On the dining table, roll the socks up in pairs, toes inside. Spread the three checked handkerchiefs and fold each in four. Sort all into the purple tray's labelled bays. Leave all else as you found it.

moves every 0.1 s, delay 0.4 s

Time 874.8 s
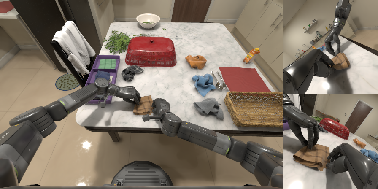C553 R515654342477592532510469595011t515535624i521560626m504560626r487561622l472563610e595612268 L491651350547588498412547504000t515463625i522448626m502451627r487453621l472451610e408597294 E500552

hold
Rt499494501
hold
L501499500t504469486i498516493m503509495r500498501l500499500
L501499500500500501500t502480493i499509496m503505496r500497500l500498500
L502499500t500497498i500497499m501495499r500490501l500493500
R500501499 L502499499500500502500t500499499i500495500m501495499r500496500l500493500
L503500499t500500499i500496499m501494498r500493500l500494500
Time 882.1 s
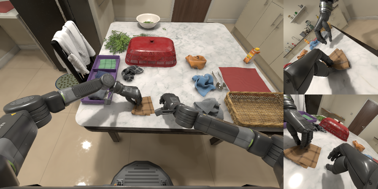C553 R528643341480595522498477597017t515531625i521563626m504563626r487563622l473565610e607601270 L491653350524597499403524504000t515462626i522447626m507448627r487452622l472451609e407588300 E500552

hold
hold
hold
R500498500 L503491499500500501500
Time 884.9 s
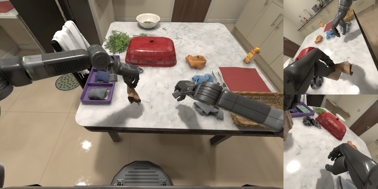C553 R545629346493599510491490599020t515529625i521564626m504565626r487565622l472567610e618582274 L484614354505600500412504453000t516462626i522447626m508448627r487452622l472451609e394554303 E500552

R499497500 L472495502499483501500
R499497501500500499500 L473496501499483501500
R499496501500500499500 L473497501500483501500
L474497501500483500500
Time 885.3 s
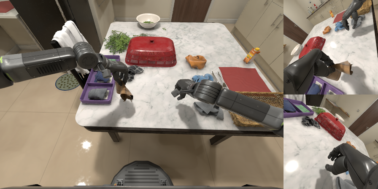C553 R545628347495599510491489599020t515529625i521564626m504565626r487565622l472567610e617582275 L473612355503600498424501435000t516462626i522447626m508448627r487452622l472451609e388552299 E500552

R500497500500500499500 L473498500500483500500
R500496500 L473498500500483500500
R500496500501500499500 L472498500500483500500
R500497500501500499500 L472498500500483500500
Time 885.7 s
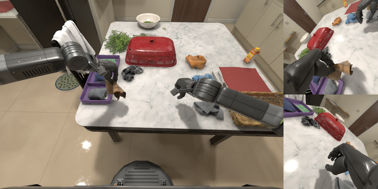C553 R545626348496599510491489599020t515529625i521564626m504565626r487565622l472567610e617582276 L462610356503600498442500419000t516462626i522447626m508448627r487452622l472451609e383550293 E500552

R500498500500500499500 L472498500500483501500e491497488
R500497500 L472498500500483501500e491496488
R500497500500500499500 L471498500500483500500
L470500499500483500500
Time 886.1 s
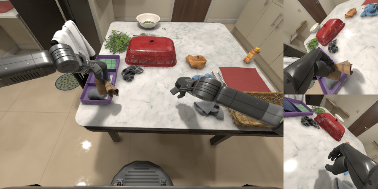C553 R545625348497599511491489599020t515529625i521564626m504565626r487565622l472567610e616582277 L449610356504600499466500406000t516462626i522447626m508448627r487452622l472451609e376550286 E500552

R500497500 L472499499500484500500
L482499499500490501500
hold
hold
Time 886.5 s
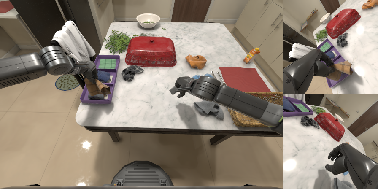C553 R545625348498599510490489599020t515529625i521564626m504565626r487565622l472567610e616581277 L438610357504600500487500401000t516462626i522447626m508448627r487452622l472451609e374549283 E500552

hold
hold
hold
hold
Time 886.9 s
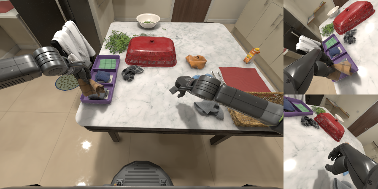C553 R545625349499599511490489599020t515529625i521564626m504565626r487565622l472567610e616581278 L432610357503600500499500400000t516462626i522447626m508448627r487452622l472451609e372550279 E500552

R500499499 B505500500
B516500500
B528500500
B539500501
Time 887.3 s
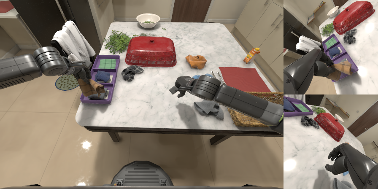C553 R545625349499599511490489599020t515529625i521564626m504565626r487565622l472567610e616581278 L432610357503600500499500400000t516462626i522447626m508448627r487452622l472451609e372550280 E500552

B547500501
B553500501
B556500501
B556500501
